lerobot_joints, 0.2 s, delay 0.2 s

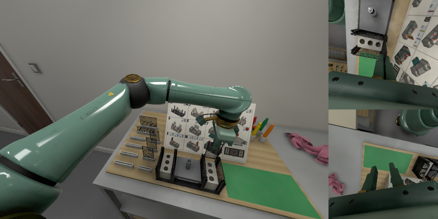R joints 132 62 -112 109 147 -116 47, 434 -328 280, -1 0 -100, -58 81 0, 29. L joints 106 2 -100 75 132 -100 23, 491 -43 180, 0 0 -100, 99 17 0, 2. Torso joints 332. Base. Camera 150 34 547, 76 33 -56, 39 -92 0
{"right_j1.pos": 132.5, "right_j2.pos": 62.2, "right_j3.pos": -112.2, "right_j4.pos": 108.6, "right_j5.pos": 146.9, "right_j6.pos": -116.0, "right_j7.pos": 47.1, "right_grip.pos": 26, "left_j1.pos": 106.4, "left_j2.pos": 1.6, "left_j3.pos": -99.7, "left_j4.pos": 75.1, "left_j5.pos": 132.1, "left_j6.pos": -100.2, "left_j7.pos": 22.7, "left_grip.pos": 2, "t1.pos": 331.6, "forward.pos": 0.0, "left.pos": 0.0, "turn_left.pos": 0.0}

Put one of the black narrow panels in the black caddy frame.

{"right_j1.pos": 132.5, "right_j2.pos": 62.3, "right_j3.pos": -112.3, "right_j4.pos": 108.7, "right_j5.pos": 146.9, "right_j6.pos": -116.0, "right_j7.pos": 47.1, "right_grip.pos": 26, "left_j1.pos": 99.6, "left_j2.pos": 0.8, "left_j3.pos": -103.3, "left_j4.pos": 74.5, "left_j5.pos": 123.8, "left_j6.pos": -92.9, "left_j7.pos": 20.1, "left_grip.pos": 0, "t1.pos": 331.6, "forward.pos": 0.1, "left.pos": 0.2, "turn_left.pos": 0.0}
